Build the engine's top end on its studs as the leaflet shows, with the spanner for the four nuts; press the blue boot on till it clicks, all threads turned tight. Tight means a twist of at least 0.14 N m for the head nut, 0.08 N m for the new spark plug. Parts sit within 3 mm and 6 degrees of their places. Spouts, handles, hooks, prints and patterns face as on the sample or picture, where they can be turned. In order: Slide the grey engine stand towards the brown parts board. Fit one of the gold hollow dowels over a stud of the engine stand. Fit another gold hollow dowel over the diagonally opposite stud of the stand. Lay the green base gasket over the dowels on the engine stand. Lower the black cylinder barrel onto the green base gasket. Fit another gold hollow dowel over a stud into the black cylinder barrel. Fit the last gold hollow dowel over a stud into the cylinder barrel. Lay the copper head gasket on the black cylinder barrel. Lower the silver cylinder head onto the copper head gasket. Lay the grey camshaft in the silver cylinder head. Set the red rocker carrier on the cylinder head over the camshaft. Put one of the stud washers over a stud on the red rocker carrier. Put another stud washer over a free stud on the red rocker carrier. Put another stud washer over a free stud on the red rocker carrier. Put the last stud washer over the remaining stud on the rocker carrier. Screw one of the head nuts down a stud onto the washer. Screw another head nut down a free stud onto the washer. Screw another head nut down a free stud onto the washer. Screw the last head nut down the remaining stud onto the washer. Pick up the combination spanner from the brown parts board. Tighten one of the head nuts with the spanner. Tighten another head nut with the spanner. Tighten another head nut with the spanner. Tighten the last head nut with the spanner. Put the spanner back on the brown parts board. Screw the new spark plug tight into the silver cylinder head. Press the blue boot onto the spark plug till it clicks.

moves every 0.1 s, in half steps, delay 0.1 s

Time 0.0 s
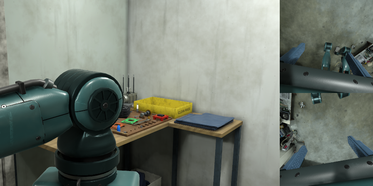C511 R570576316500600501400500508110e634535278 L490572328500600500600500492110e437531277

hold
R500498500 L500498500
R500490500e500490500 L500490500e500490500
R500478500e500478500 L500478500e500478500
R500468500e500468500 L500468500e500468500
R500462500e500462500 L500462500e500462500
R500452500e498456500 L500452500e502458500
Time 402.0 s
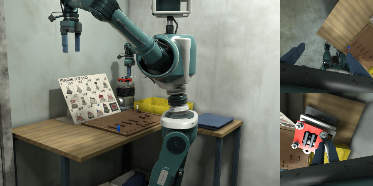C511 R478569800499600501519499598012e533528750 L425516582500600500521500598110e469474522

R498464477502502500500
R496474451500506500500
R496488428500508500500
R497504422498510500500
R498514429498508500500
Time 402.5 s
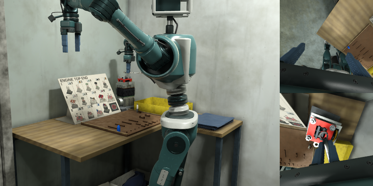C511 R477563789498600503524498597012e543526751 L425516582500600500521500598110e469474522

R498518453498506500500
R498518473
R498512489
R501504496
hold
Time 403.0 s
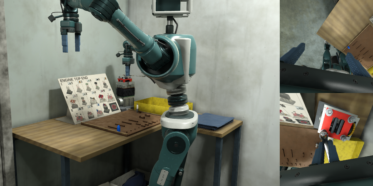C511 R476566780498600502527499596012e546525751 L425516582500600500521500598110e469474522

hold
hold
R500504500
R500506500
R500508498500502500500
R500508498
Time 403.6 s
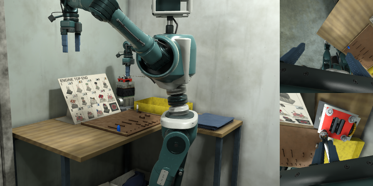C511 R477567780498600502527499596012e547525751 L425516582500600500521500598110e469474522

R500508498502502500500
R500508498
R500506500500500500500
hold
R498502500
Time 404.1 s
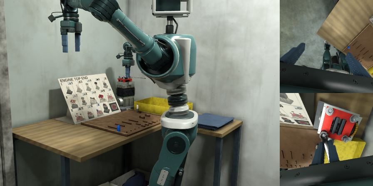C511 R477569780498600502529498596012e547525751 L425516582500600500521500598110e469474522

R498502498
R500502498
hold
R502502500
hold
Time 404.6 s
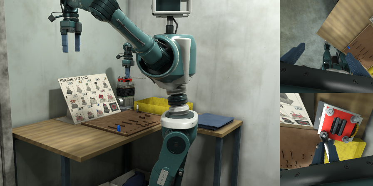C511 R476570779498600502529498596012e547525751 L425516582500600500521500598110e469474522

R502504500
R502506500
R500506500
R500506500
hold
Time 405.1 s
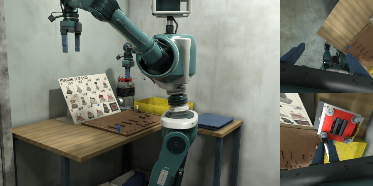C511 R476571779498600502529498596012e547525751 L425516582500600500521500598110e469474522

hold
hold
R500500498500506500500
R501500496500512500500
R501500494500520500500
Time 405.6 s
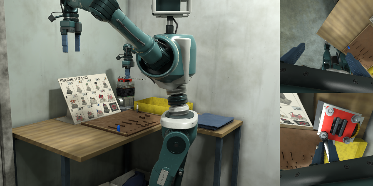C511 R476572779497600503531498595012e548525751 L425516582500600500521500598110e469474522

R499500494500526500500
R499500492500530498500
R497500491500534498500
R497500491498536500500
R497500491498538500500
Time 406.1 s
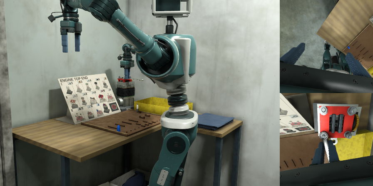C511 R475572778498600503558498581012e547526751 L425516582500600500521500598110e469474522

R497500493500538500500
R495500493500536500500
R495498493500536500500
R495498493500538500500
R495498495500538500500
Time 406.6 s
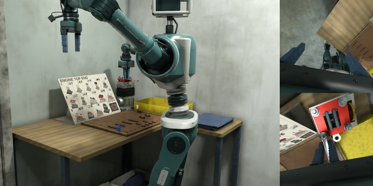C511 R474572776499600504582499557012e546527751 L425516582500600500521500598110e469474522

R495498495500538500500
R495498495500538500500
R494498497500540500500
R494498497500540500500
R494498497500540500500
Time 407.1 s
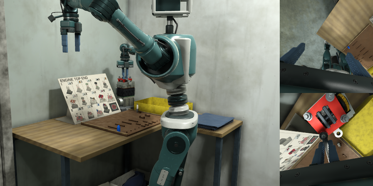C511 R472572775500600503596499529012e544528751 L425516582500600500521500598110e469474522

R494498499500540500500
R494498499500540500500
R494500499502540500500
R494500499502538500500
R498500500500530500500
